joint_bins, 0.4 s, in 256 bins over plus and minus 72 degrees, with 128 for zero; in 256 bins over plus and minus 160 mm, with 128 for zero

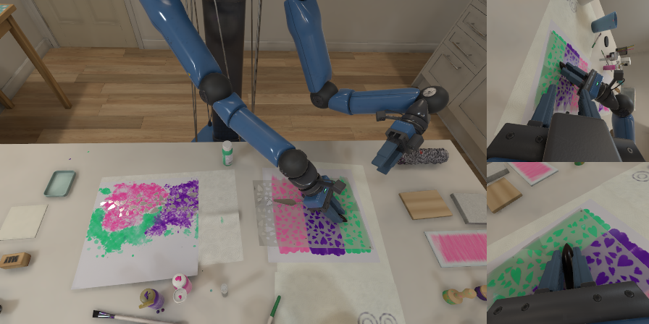R joints -40 48 40 23 -43 150, 634 324 21, 38 66 -65, 86 -50 0, 19. L joints 47 26 97 61 -109 -1, 538 437 132, 59 -59 -56, 2 -68 73, 40. Torso joints 511. Camera 918 9 687, -58 6 -81, 5 100 4

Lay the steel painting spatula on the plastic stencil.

128 128 128 129 128 126 103 128 128 128 128 128 128 107 128
